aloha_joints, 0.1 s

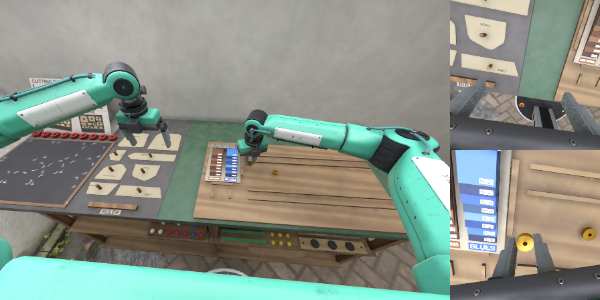R joints 81 25 -93 94 -99 84 52, 588 -68 908, 0 -1 -100, 30 -95 1, 24. L joints 91 59 -81 116 95 -99 58, 508 285 1074, 0 0 -100, 0 -100 0, 110. Torso joints 658. Base. Camera 135 6 1450, 69 5 -72, 7 -100 0
[1.592, 1.032, -1.413, 2.032, 1.657, -1.722, 1.007, 1.00, 1.415, 0.444, -1.619, 1.641, -1.726, 1.470, 0.900, 0.22, 0.658, 0.000, 0.000, 0.000]

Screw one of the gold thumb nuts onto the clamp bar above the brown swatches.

[1.592, 1.032, -1.413, 2.031, 1.657, -1.722, 1.007, 1.00, 1.428, 0.320, -1.599, 1.488, -1.706, 1.492, 0.933, 0.11, 0.658, 0.000, 0.000, 0.000]
